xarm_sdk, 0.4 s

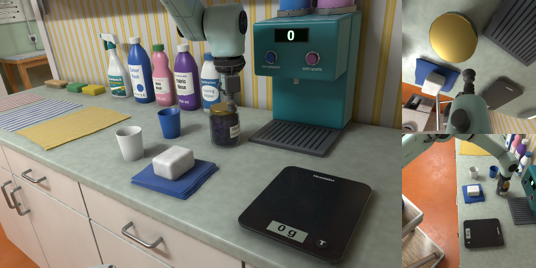R 792 -460 972, 0 0 -100, 0 -100 0, 40. Camera 89 -323 1233, 91 -7 -40, -12 -99 -10
arm.set_servo_cartesian([792.2, -460.4, 972.5, -179.9, 0.2, 0.1])
arm.set_gripper_position(850)

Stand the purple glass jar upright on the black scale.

arm.set_servo_cartesian([838.6, -451.3, 972.5, -179.8, 0.2, 0.0])
